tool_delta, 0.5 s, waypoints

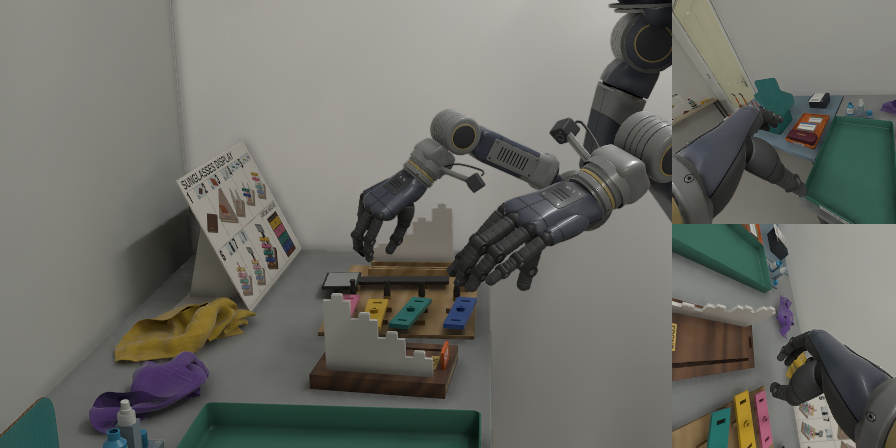R 54 448 1507, -25 93 26, -81 -5 -59, 35, tips 15 22 125, 24 72 126, 6 72 126, -10 40 66, -22 39 59. L 167 338 1010, -48 87 10, 74 34 58, 96, tips 15 12 123, 21 -106 124, 4 -106 125, -13 -107 122, -28 -104 102. Base. Camera 1438, -1 26 97, 100 4 0

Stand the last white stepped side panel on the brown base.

R429414532524497564501t500500500i500500500m500500500r500500500l500500500 L500500500 B500500500
